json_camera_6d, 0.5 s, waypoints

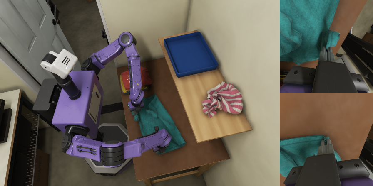R 111 357 1171, -5 57 82, -92 29 -26, 5. L -31 132 1279, -6 58 82, -92 29 -27, 4. Base. Camera 1223, -8 -52 -85
{"right": {"position": [0.111, 0.357, 1.171], "rotation": [0.387, 0.770, -0.507, -0.920, 0.291, -0.261], "gripper": 0.005}, "left": {"position": [-0.031, 0.132, 1.279], "rotation": [0.388, 0.765, -0.513, -0.920, 0.286, -0.268], "gripper": 0.004}, "base": [0.000, 0.000, 0.000]}

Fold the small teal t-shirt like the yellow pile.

{"right": {"position": [0.121, 0.352, 1.170], "rotation": [0.404, 0.763, -0.504, -0.901, 0.237, -0.363], "gripper": 0.007}, "left": {"position": [0.004, 0.112, 1.277], "rotation": [0.404, 0.762, -0.506, -0.896, 0.218, -0.387], "gripper": 0.007}, "base": [0.000, 0.000, -0.001]}
